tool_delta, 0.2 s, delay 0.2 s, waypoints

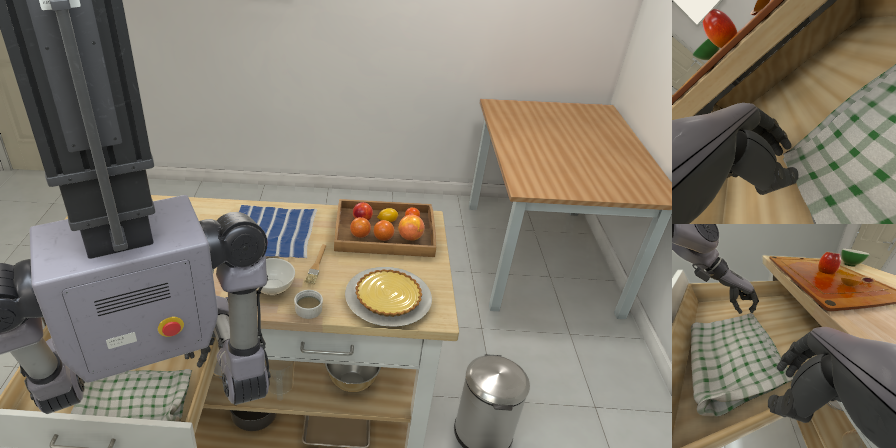R -387 1329 1160, -24 89 -38, -71 10 69, 36, tips 15 22 124, 23 72 126, 5 72 125, -11 40 66, -27 38 60. L -732 1424 1178, 0 100 -1, -3 -1 -100, 26, tips 15 -27 124, 22 -68 125, 5 -68 125, -11 -40 66, -27 -38 59. Base. Camera 1452, 1 58 81, 100 -2 0

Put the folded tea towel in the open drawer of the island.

R500501500500500500500t500499500i500499500m500500500r500501500l500500500 L489483479501500499506t500503500i500498500m500498500r500500499l500500499 B500500500
